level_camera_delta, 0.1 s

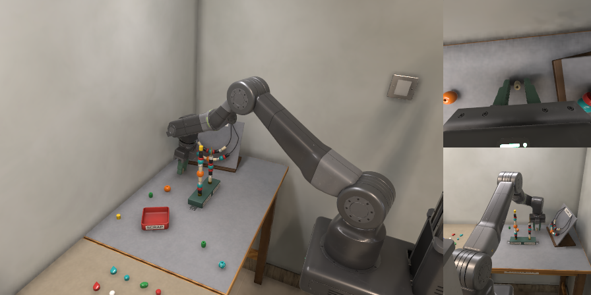R -131 732 1167, -16 99 6, 40 1 92, 28. Base. Camera 748, 3 47 88, 100 -5 0

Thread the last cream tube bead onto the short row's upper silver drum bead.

R500500500500500500481 B500500500
